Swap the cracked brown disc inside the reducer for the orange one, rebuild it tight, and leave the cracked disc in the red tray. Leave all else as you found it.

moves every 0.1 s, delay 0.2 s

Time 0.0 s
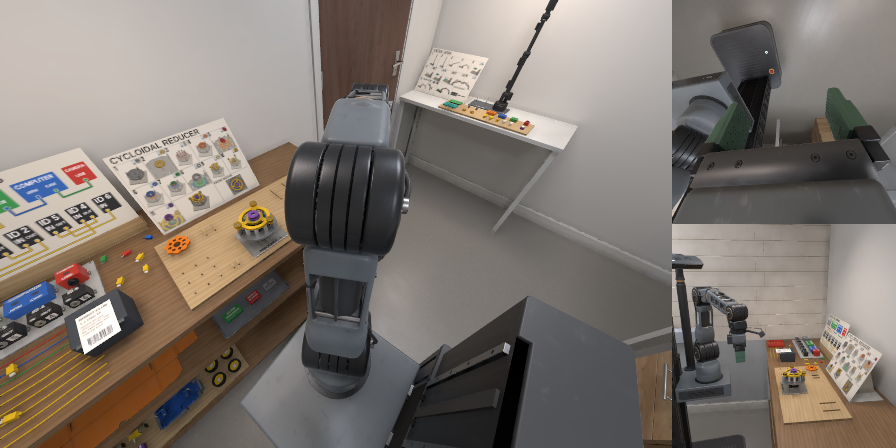C549 R519597374501600501561499580094e504536291 E447549

hold
E508499
E529497
E560494
E594492
E622489
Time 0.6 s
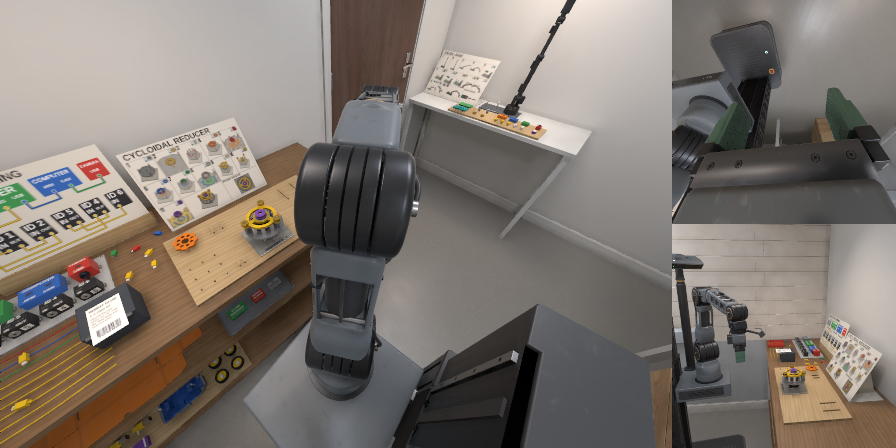C548 R533597371501600500568499573094e510537290 E453548

E641487
E650486
E648486
E634488
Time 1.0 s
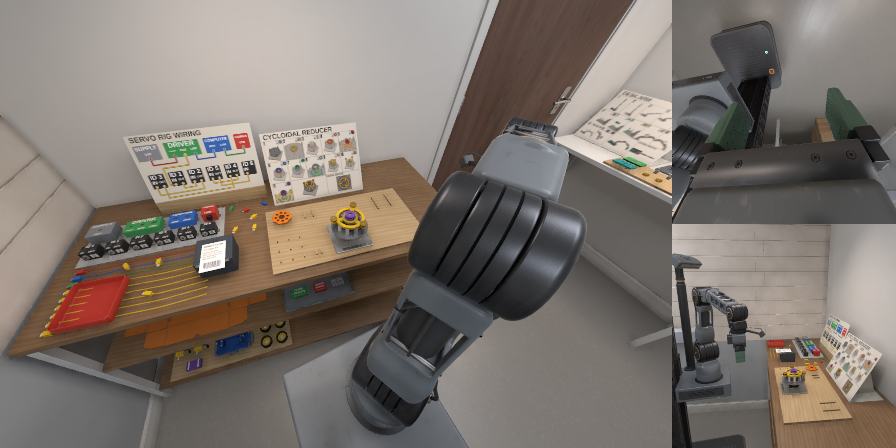C545 R603598332501600500597499526094e540538276 E485545

E610490
E577493
hold
hold
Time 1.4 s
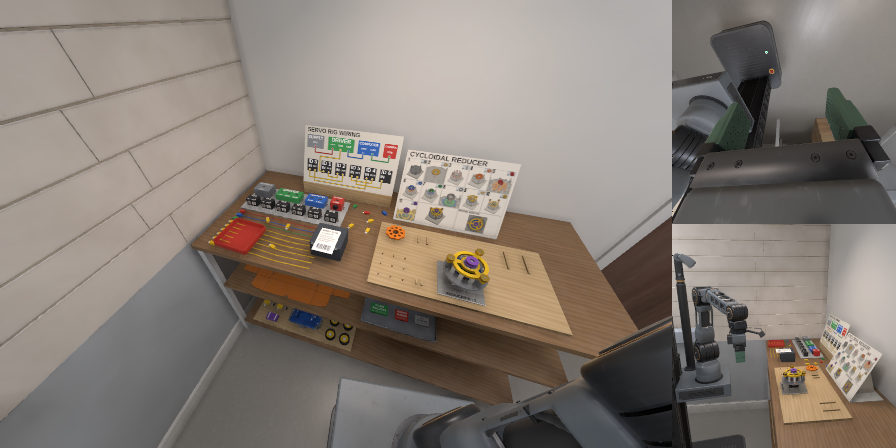C543 R639599273501600500598499478094e557538252 E512543

hold
hold
hold
hold
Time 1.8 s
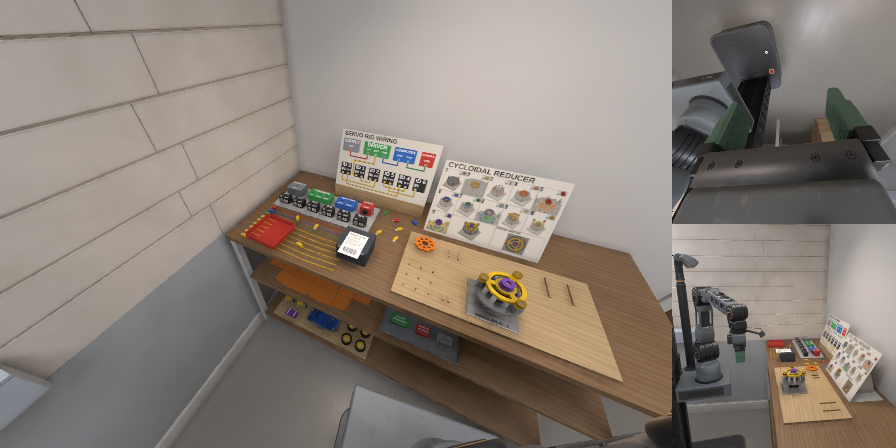C542 R642599259501600500595499469094e559539246 E518542

hold
B500500502
B498500508
B495500518
B493500530
B491500541
R500500501 B488499550
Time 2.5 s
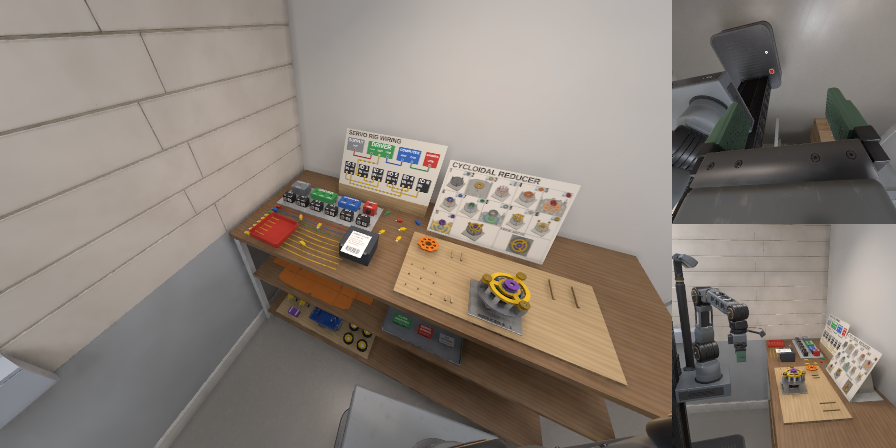C542 R642600259501600499595499469094e559539246 E518542

B486499558
B484499565
R500500501 B483499570
B482499575
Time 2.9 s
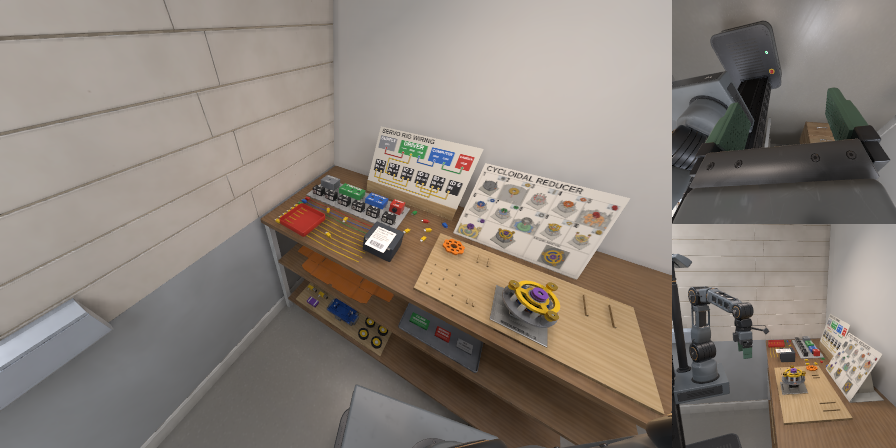C542 R642599259501600500595499469094e559539247 E518542

B481499579
B480498581
B480498581
B481498578
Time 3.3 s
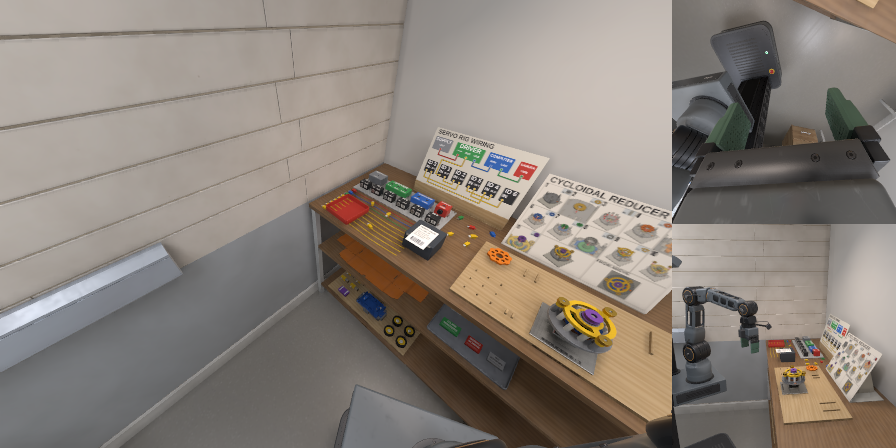C542 R642599259501600499595499469094e559539246 E518542

B482499575
B483499571
B484499566
B485499559
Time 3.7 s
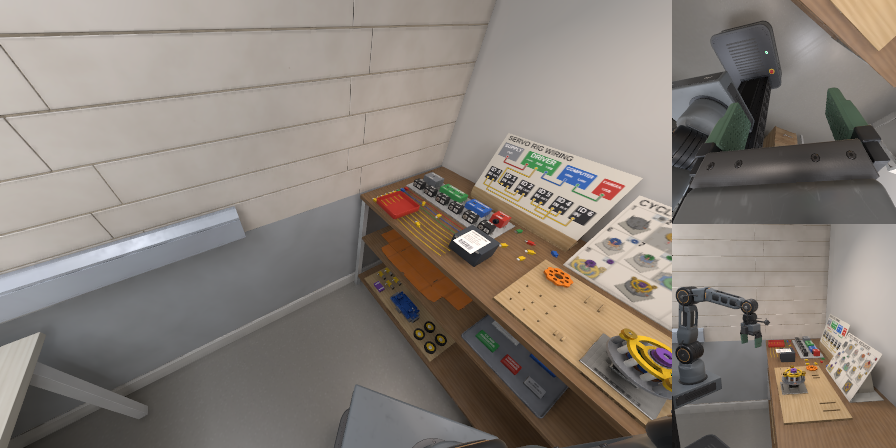C542 R642599259501600499595499469094e558539246 E518542

B488499550
B490499540
B493499530
R500500499 B495500520
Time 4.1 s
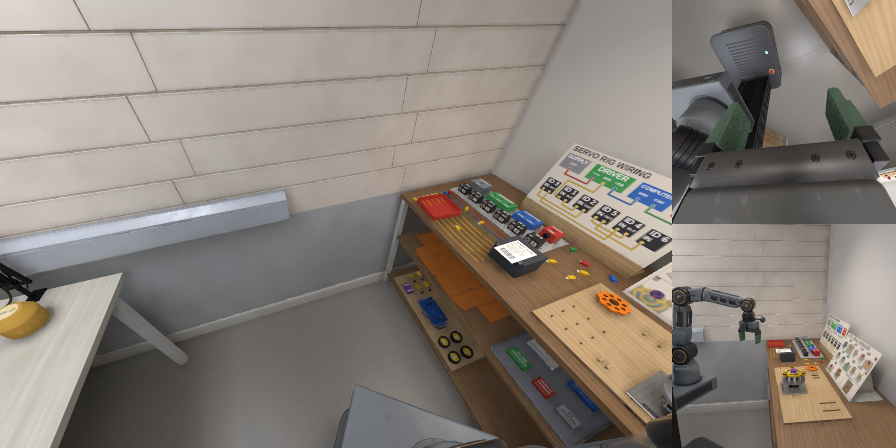C542 R642599259501600500595499469094e559539246 E518542

B498500509
B505500509
B516500521
B528501539
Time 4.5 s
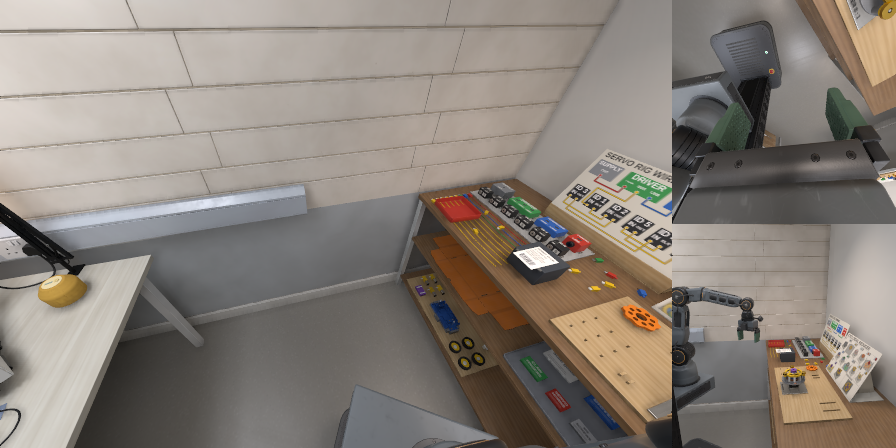C542 R642599259501600500595499469094e559539247 E518542

B539502555
R500500502 B546502565
B549503568
B549503567
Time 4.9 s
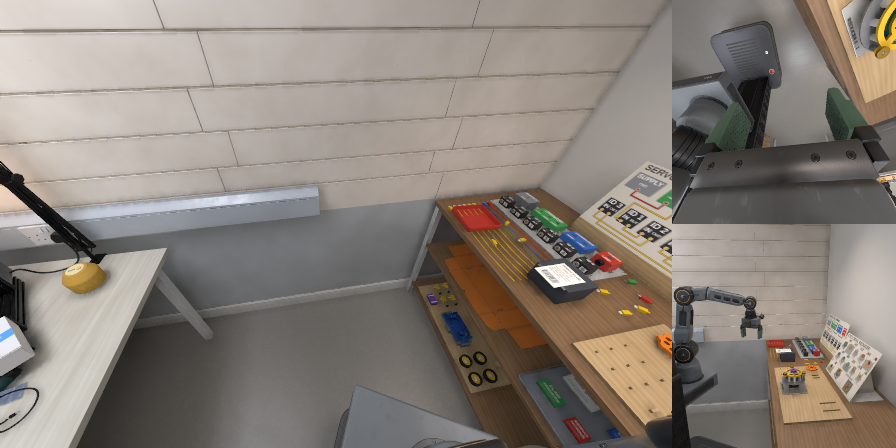C542 R642599259501600500595499469094e559539250 E518542

B544502560
B535502547
B524501532
B511500514
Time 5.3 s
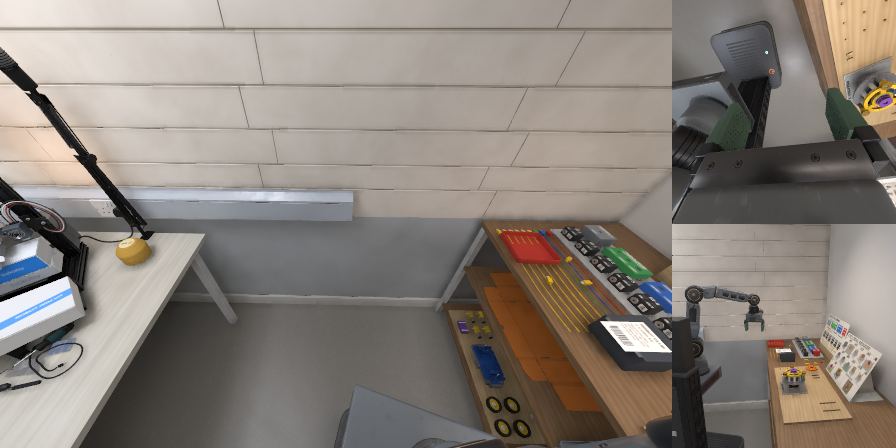C542 R642600259501600499595499469094e559539246 E518542

R500500498
hold
R500500499
hold
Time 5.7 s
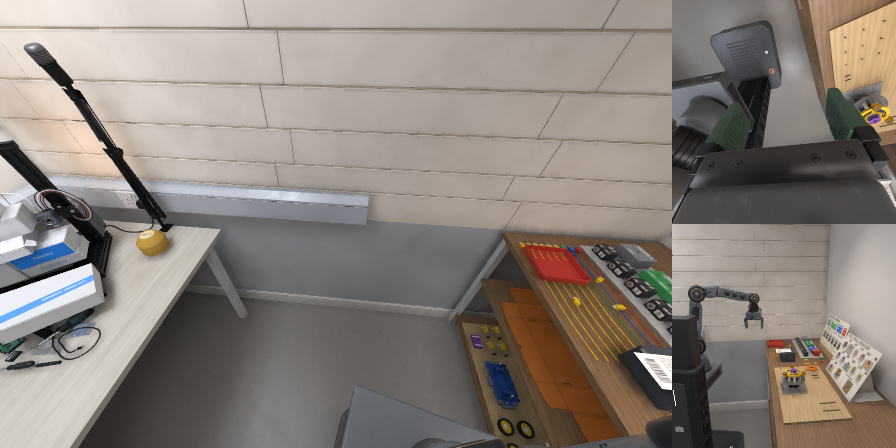C542 R642599259501600499595499469094e559539247 E518542

hold
hold
hold
B500500499
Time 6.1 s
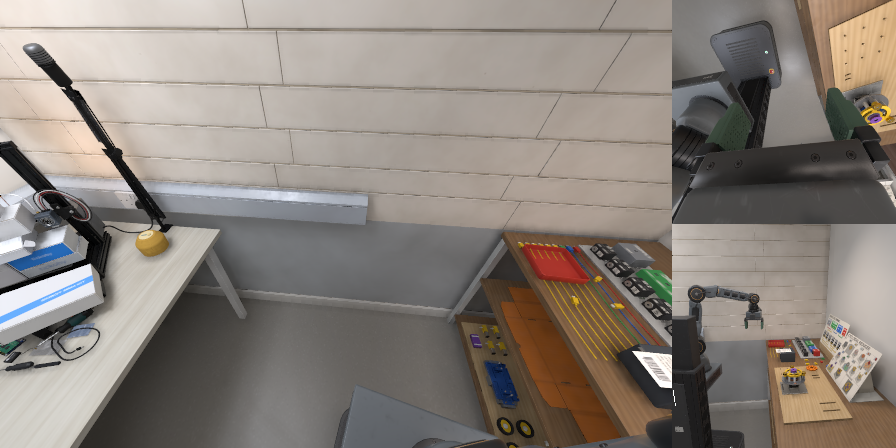C542 R642600259501600500595499469094e559539247 E518542

B502500494
B505500486
B507500478
B509500470
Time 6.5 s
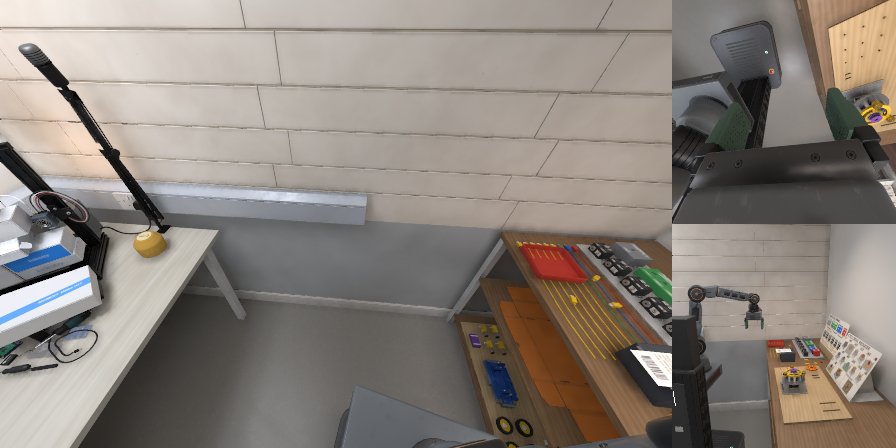C542 R642599259501600500595499469094e559539247 E518542

R500500499 B512500463
B514499456
B516499450
B518499445
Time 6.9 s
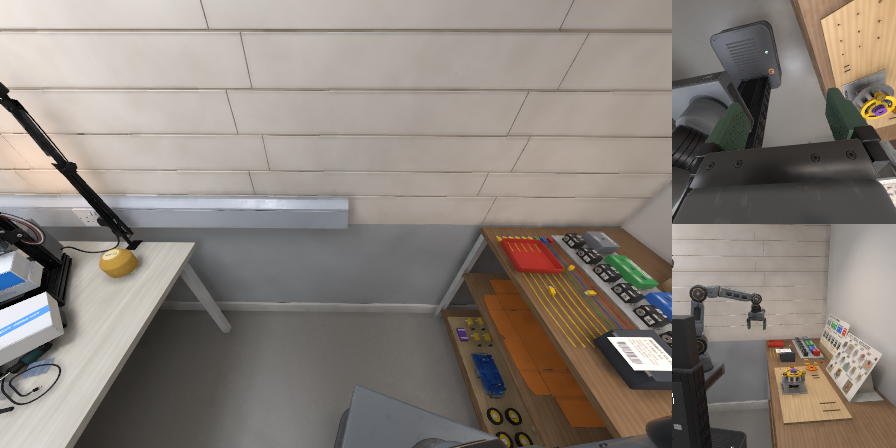C542 R642600259501600499595499469094e559539246 E518542

B520499440
B521499434
B523498429
R501500499 B524498425
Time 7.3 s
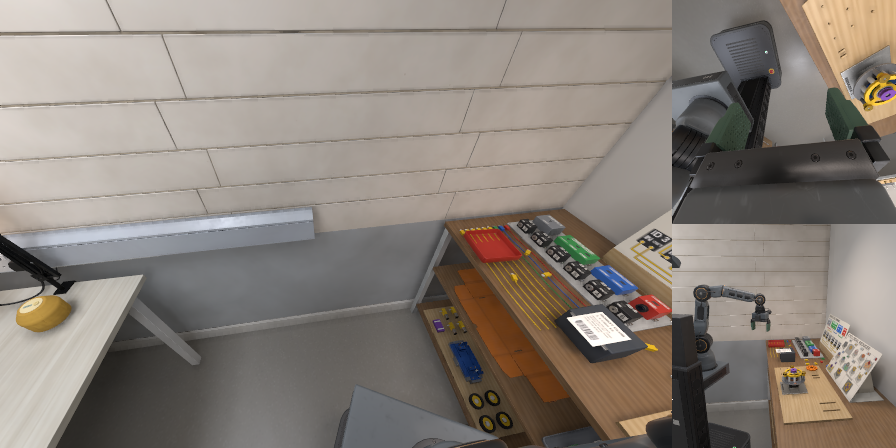C542 R642600259501600500595499469094e558539246 E518542

B525498422
B526498420
B527498418
B527498417
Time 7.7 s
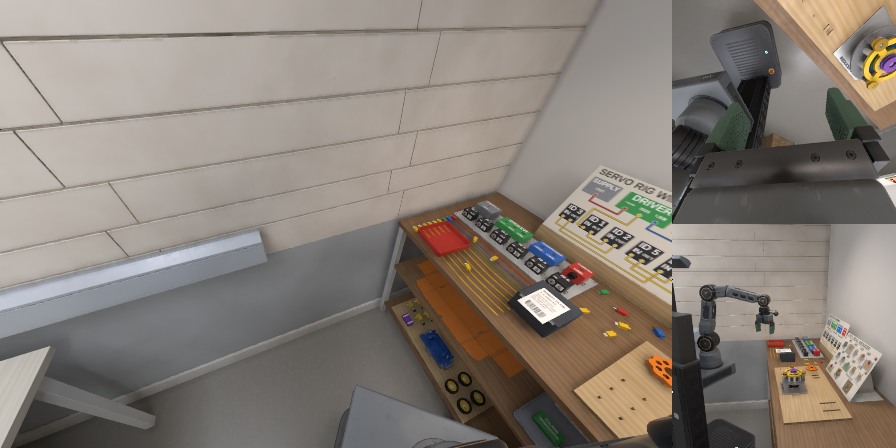C542 R643600258501600500595499469094e558539246 E518542

B527498416
B527498416
B527498417
B526498418
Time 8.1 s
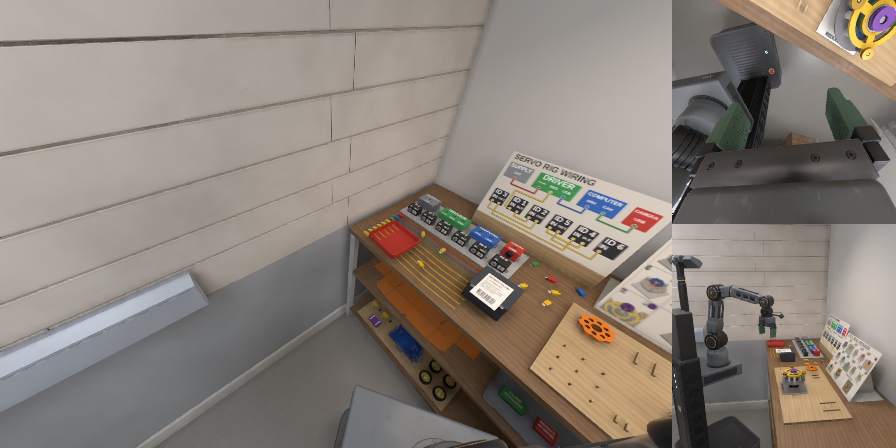C542 R643600258501600500595499469094e559539246 E518542

B525498421
B524498424
B523498428
B522498432
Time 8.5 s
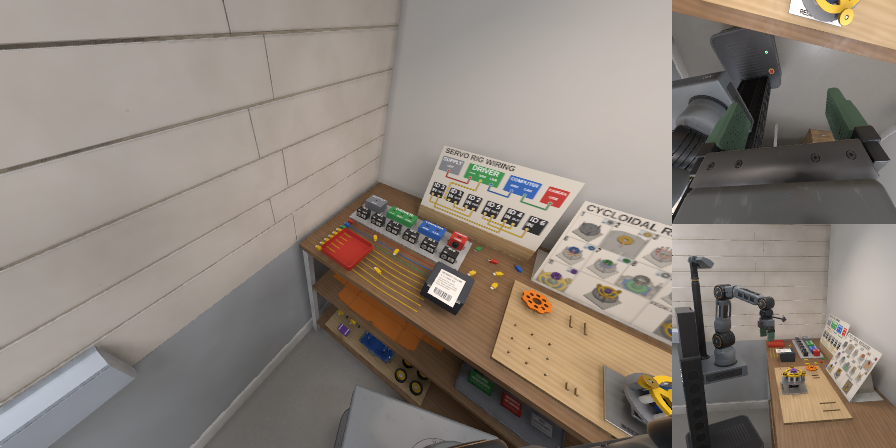C542 R643600258501600500595499469094e559539246 E518542

B521498438
B519498443
B516498449
R499500500 B514499456
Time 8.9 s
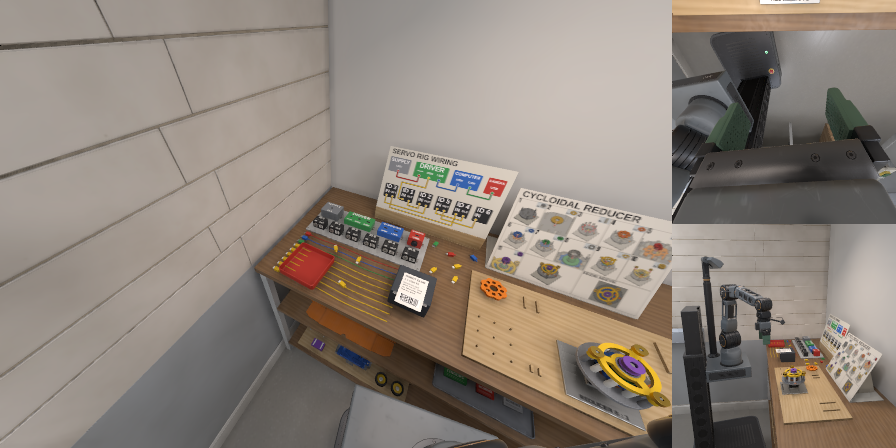C542 R643600258501600500595499469094e558539246 E518542

B512499462
B510499468
B508499475
B505499483
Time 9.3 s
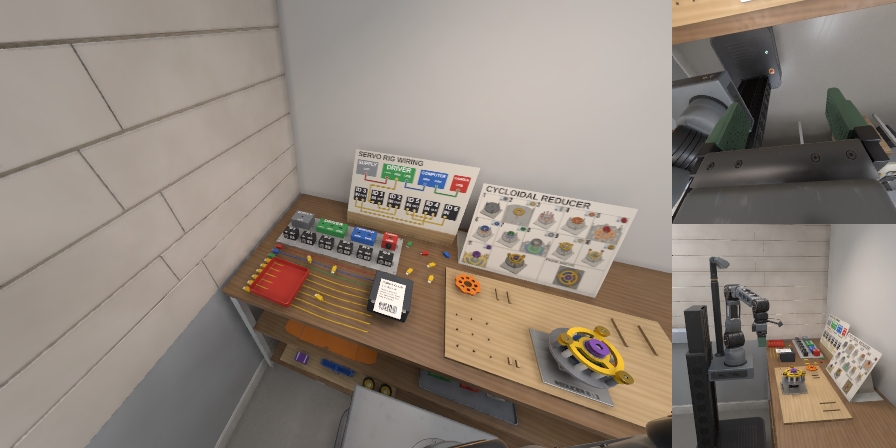C542 R642600258501600499595499469094e558539246 E518542

R500500501 B503499491
hold
hold
hold
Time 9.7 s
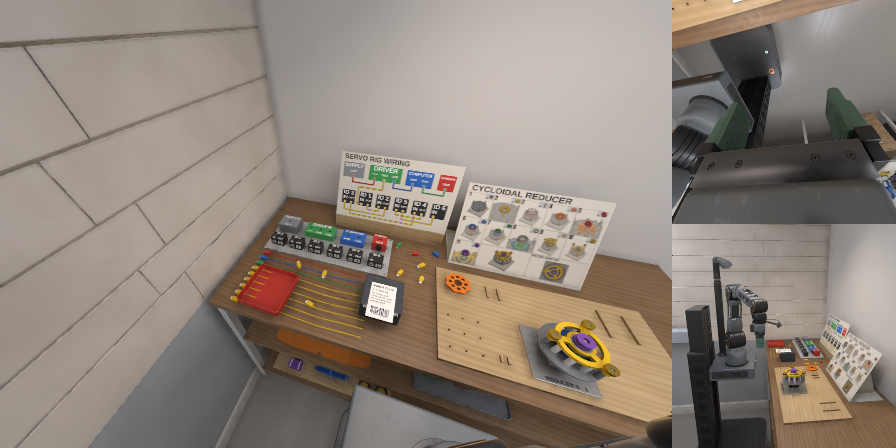C542 R642600259501600500595499469094e559539246 E518542

hold
hold
R498506510500505500460 B500500500
R497514521500510500460
R495523533500515500460
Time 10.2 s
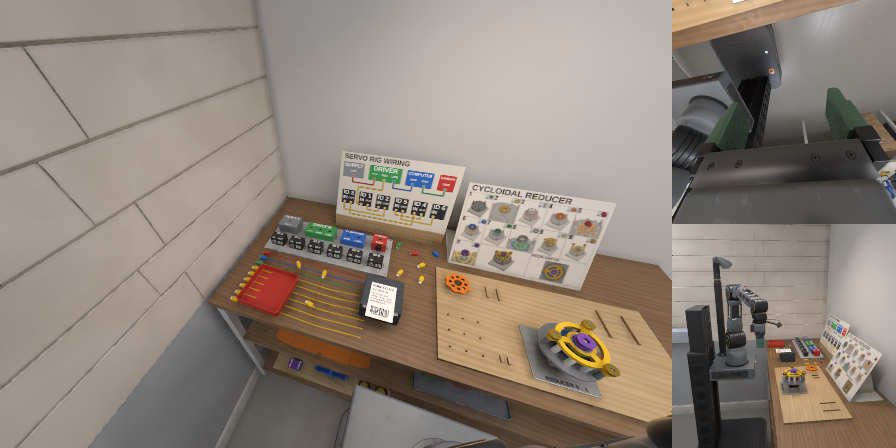C542 R642600259501600500595499468094e559539247 E518542

R493529542500520500500
R492533549500524500460
R492535552500525500460
R491537553501525501461
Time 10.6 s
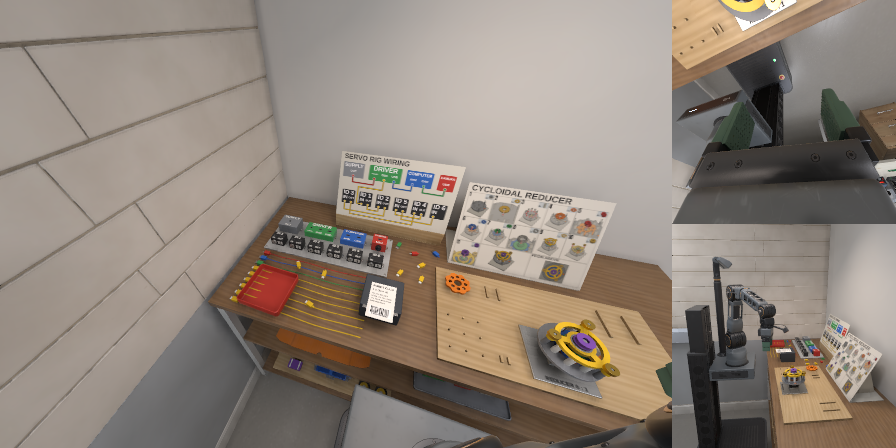C542 R640610275501600499584499445074e563539250 E518542

R491536552501525501500
R492533549501524500500
R493530544500521500500
R495523534500516500500
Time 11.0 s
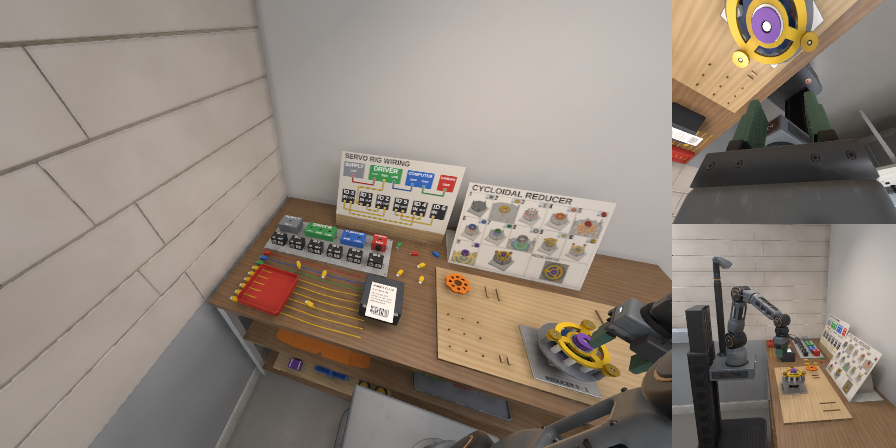C542 R636626297500600499558499418038e571542259 E518542

R497515522501511500500
R498507511
hold
R500500500500500500500
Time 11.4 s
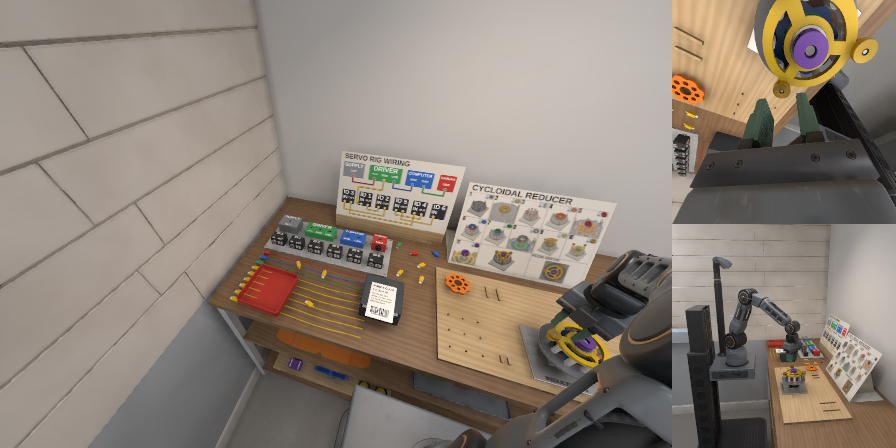C542 R635634310500600500539500408031e575545265 E518542

hold
hold
R501511499
R501521498
R501524498
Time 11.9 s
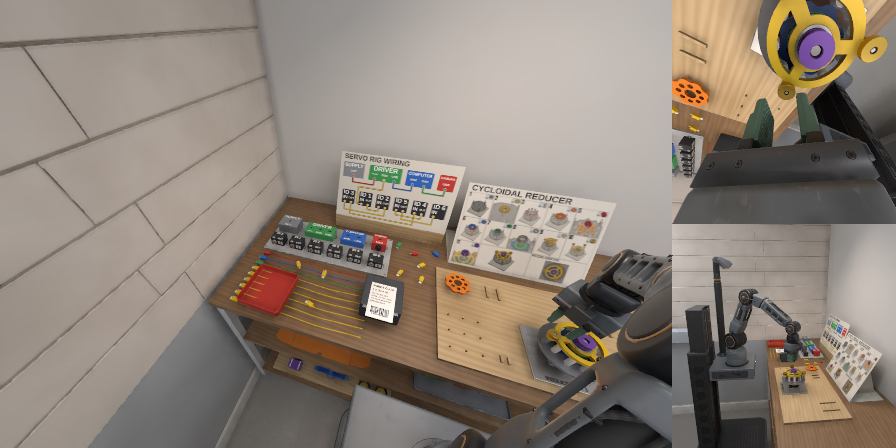C542 R634635310500600500539500408031e575545265 E518542

R500520498501500499469
R500512499
R500504500500500500500
hold
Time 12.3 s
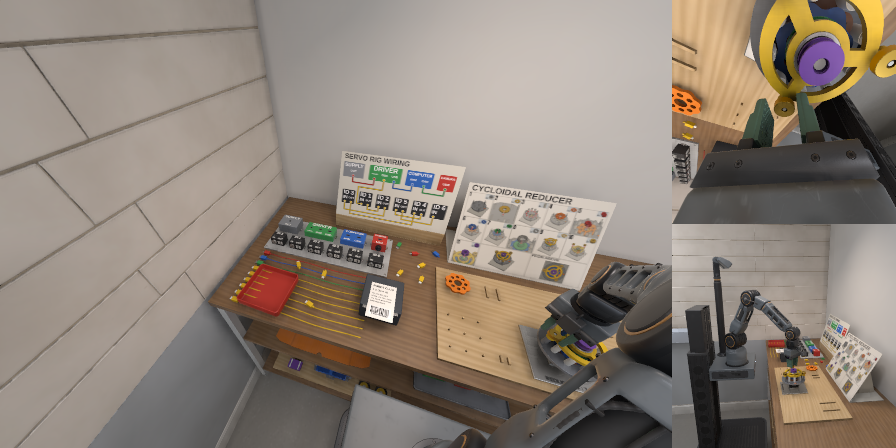C542 R635644309500600500539500408031e578547267 E518542

hold
hold
R500500500500496500500
R500500500500476500500
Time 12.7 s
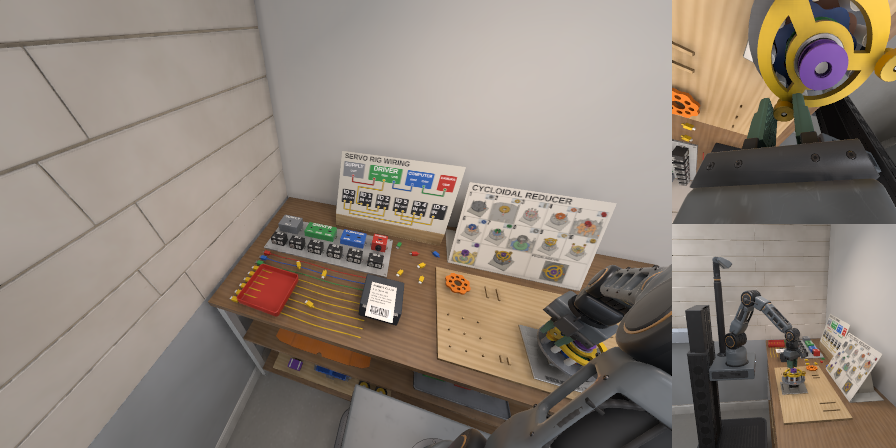C542 R635645309500600500539500408023e579547267 E518542

R500500500500454500500
R500500500500443500500
R500500500500445500510
R500500500500466500504
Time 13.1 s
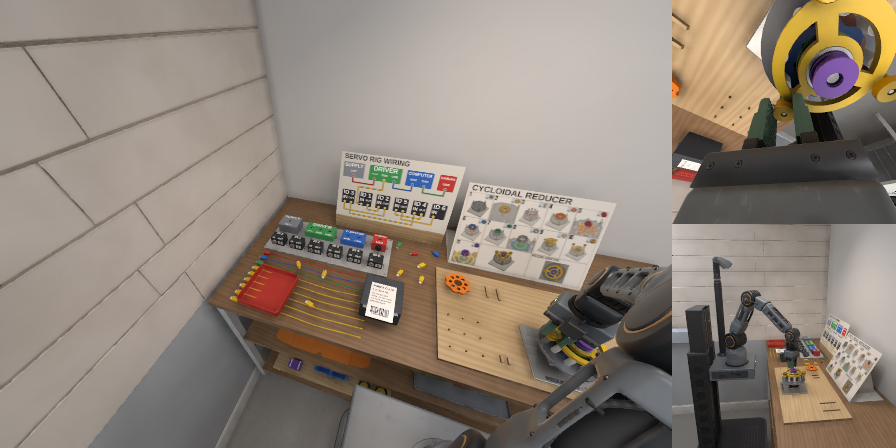C542 R635645309500600500575500434023e579547267 E518542

R500500500500488500500
hold
hold
hold
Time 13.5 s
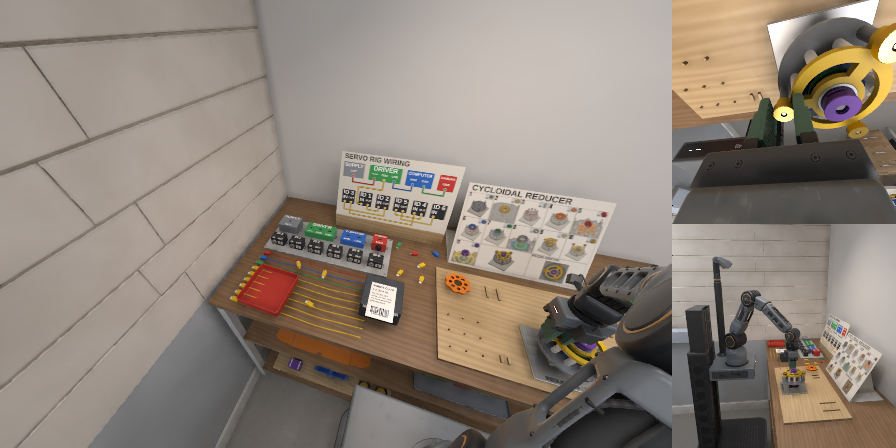C542 R635645309500600500596500471025e579547267 E518542

R500500498
R499500490
R498500484
R496499488
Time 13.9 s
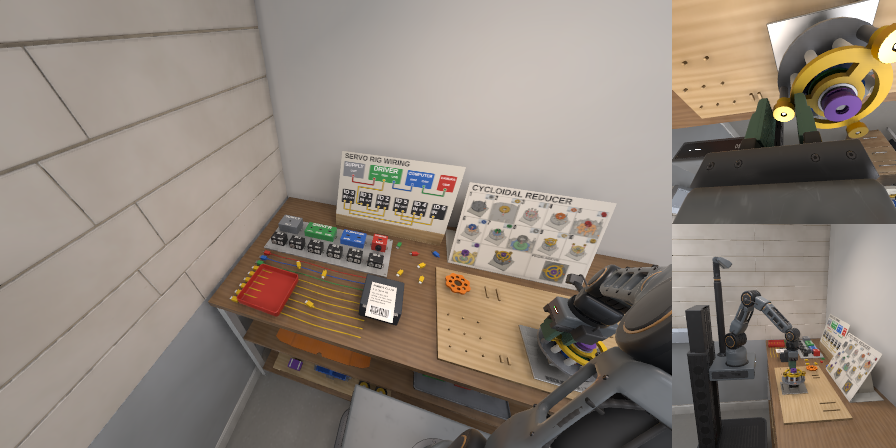C542 R635645308500600500596500470027e578546266 E518542

R496499499
R501500518
R508500532
R509500525
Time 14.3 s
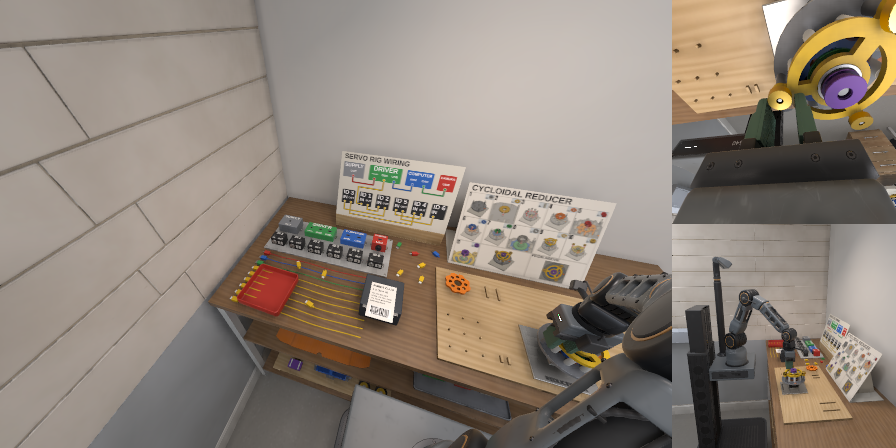C542 R633644306500600500595500470028e578546266 E518542

R507500506
R499500482
R492500469
R491500475
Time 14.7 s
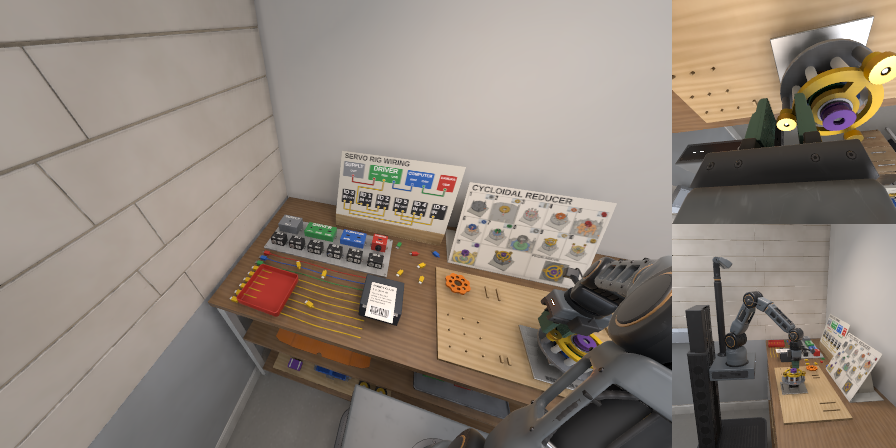C542 R636644313500600499595500470027e580548269 E518542

R494500493
R501500518
R508499531
R509500524
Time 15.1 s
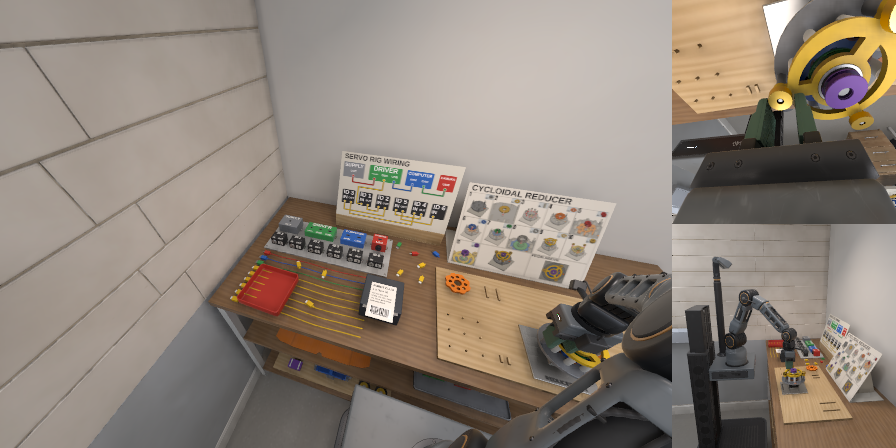C542 R633645306500600500595500470028e578546266 E518542

R507500506
R499499482
R492499468
R491499474
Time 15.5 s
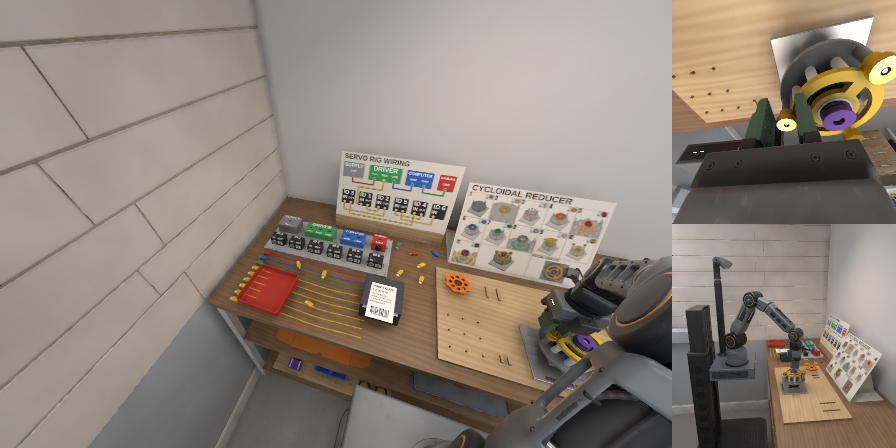C542 R636645313500600499595500470027e580548269 E518542

R494500494
R501500518
R508500531
R509500524
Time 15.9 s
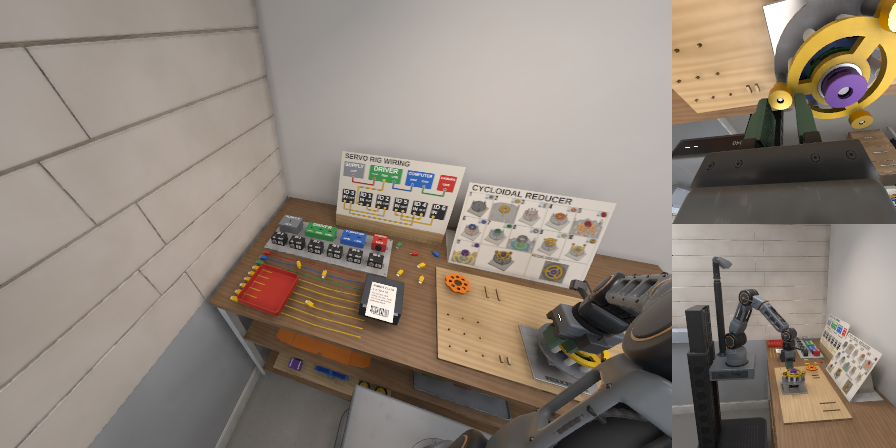C542 R633644306500600500595500470028e578546266 E518542

R507500506
R499500482
R492500468
R492500475
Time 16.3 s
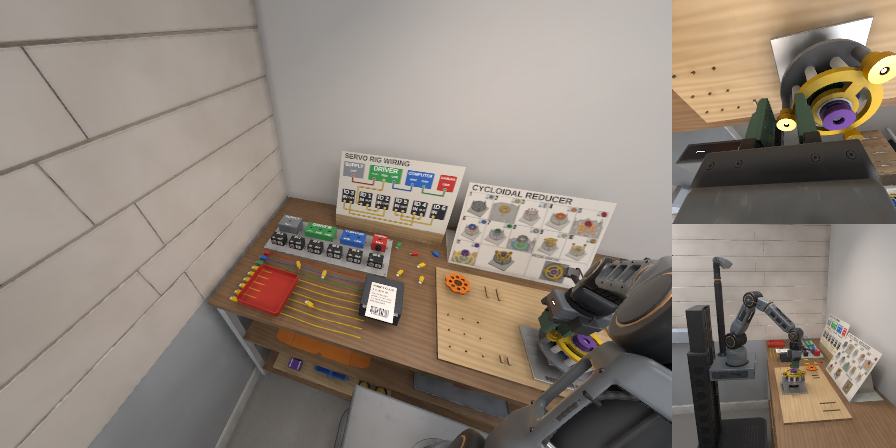C542 R636644313500600500595500470028e579548268 E518542

R494499494
R501500517
R508500531
R508500525
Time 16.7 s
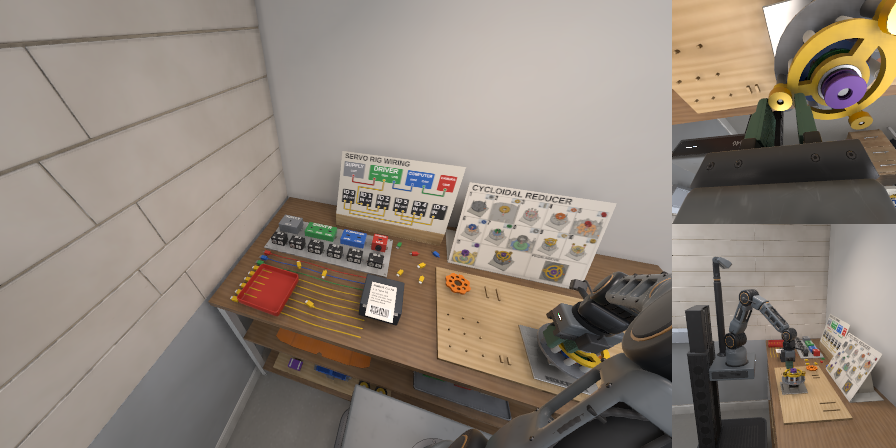C542 R633644305500600500595500470027e577545265 E518542

R505500509
hold
hold
hold
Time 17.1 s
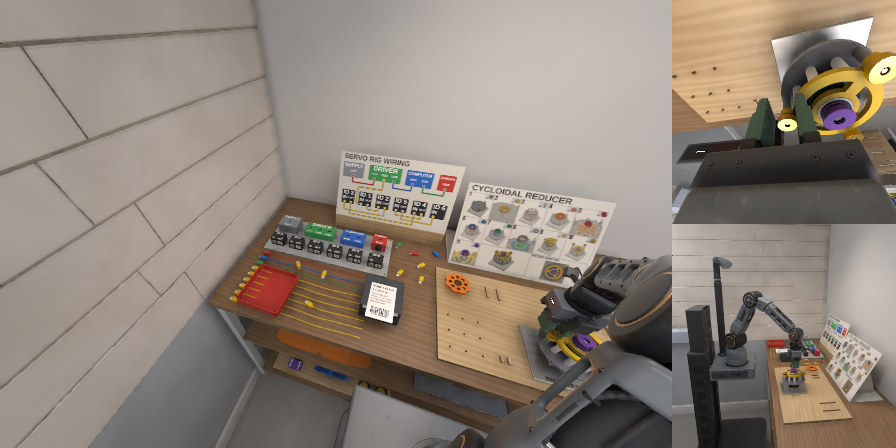C542 R636644314500600499595500470027e580548270 E518542

R502500499
R502500496
R497500481
R492500468
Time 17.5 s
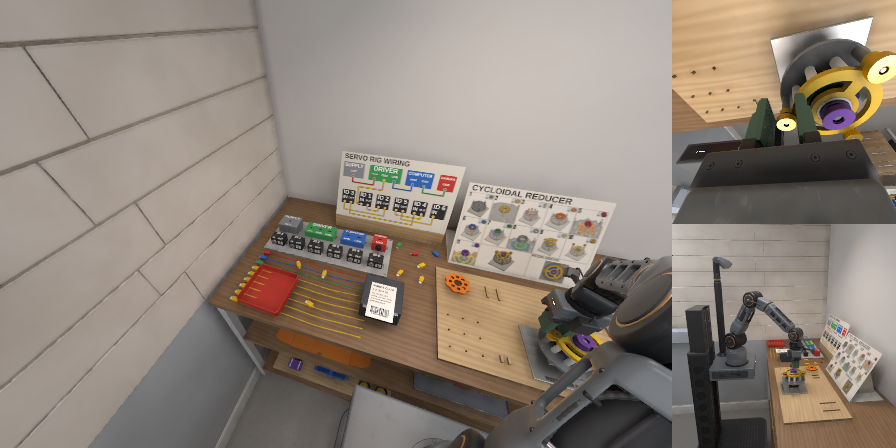C542 R636644314500600500595500470028e580548269 E518542

R491500475
R494500494
R501500517
R508499531
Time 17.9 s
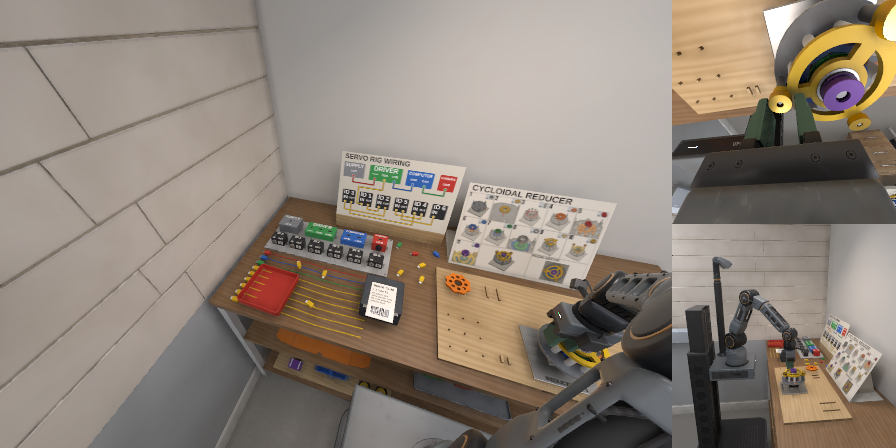C542 R634644305500600500595500470027e577546265 E518542

R510500524
R507500505
R499500481
R493500468
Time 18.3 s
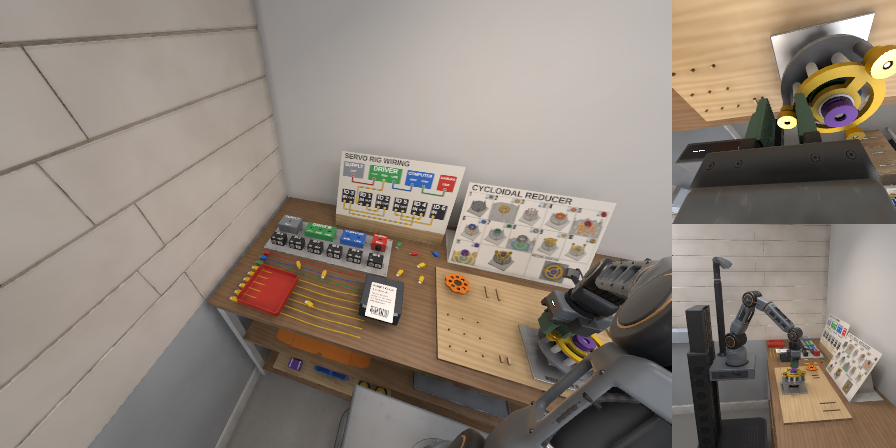C542 R636644313500600499595500470027e580548269 E518542

R491500475
R494500493
R501500517
R508499531
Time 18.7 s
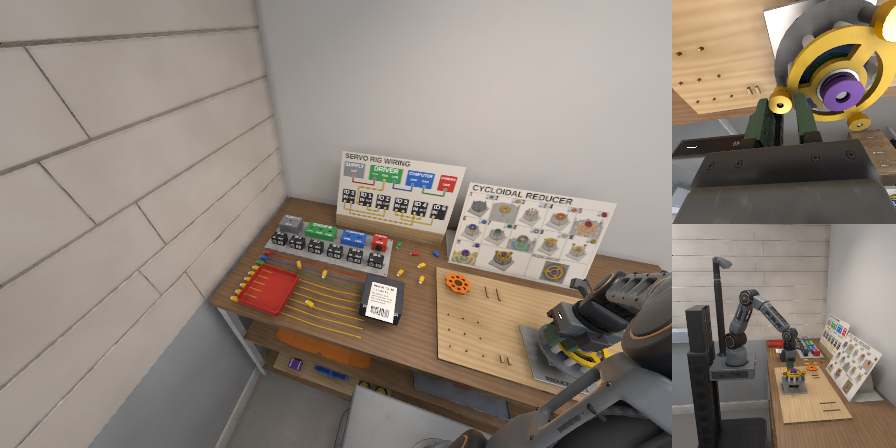C542 R634644305500600500595500470027e577546265 E518542

R510500524
R507500505
R499500482
R492500468
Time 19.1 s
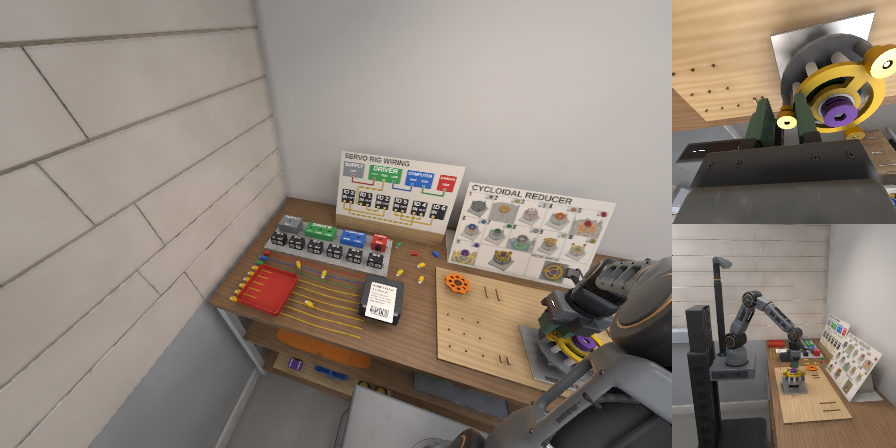C542 R636644313500600499595500470027e580548269 E518542

R491499474
R494499493
R501500517
R508500531
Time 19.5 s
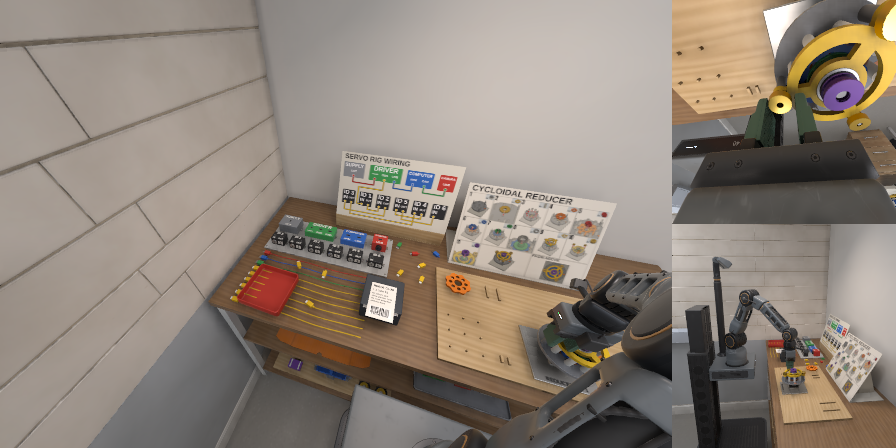C542 R633644305500600500595500470027e576545265 E518542

R508500525
R505500509
R502500500
hold
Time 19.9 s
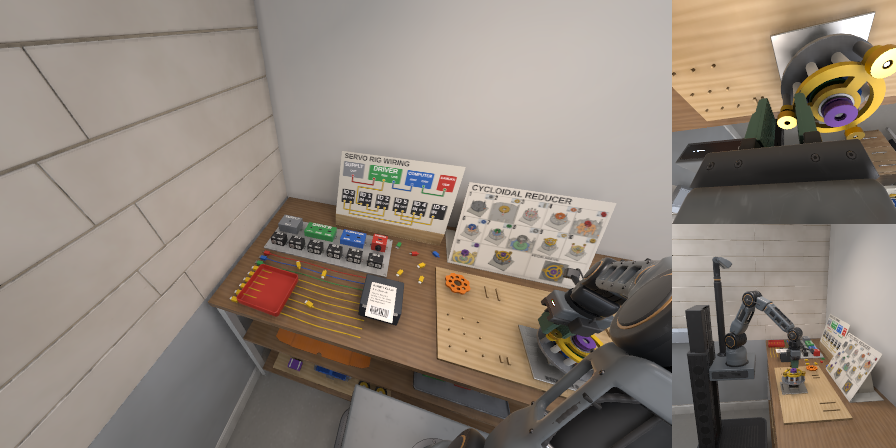C542 R636644314500600500595500470027e580548269 E518542

hold
hold
R501500499
R502500496
R497499482
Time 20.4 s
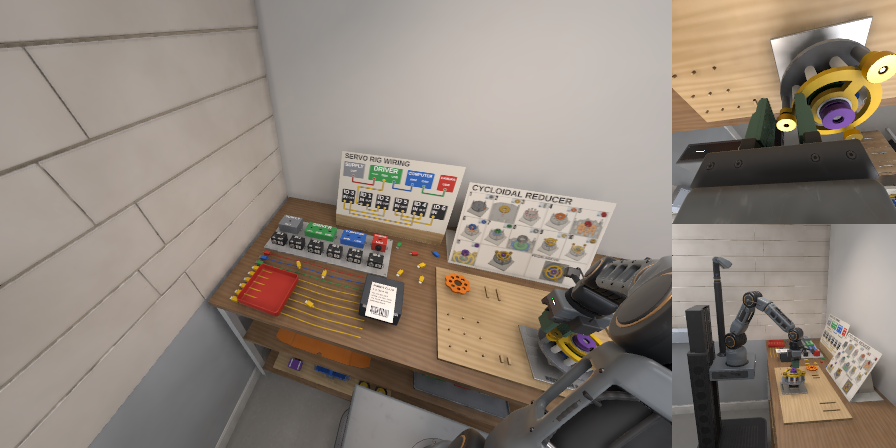C542 R636644314500600500595500470027e580548269 E518542

R492499468
R491499474
R494500494
R501501518
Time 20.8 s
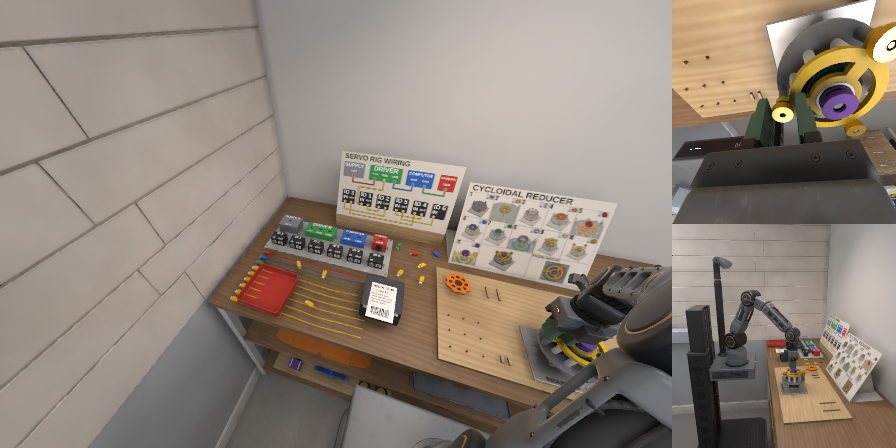C542 R634644305500600500595500470027e577545264 E518542

R508500532
R509500524
R507500506
R499499482
